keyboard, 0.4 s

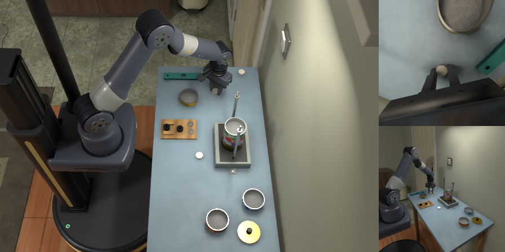R 121 1269 990, 0 100 0, -79 0 61, 27. Base. Camera 1284, 1 84 54, 100 -1 0

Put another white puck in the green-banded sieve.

> r4 x9
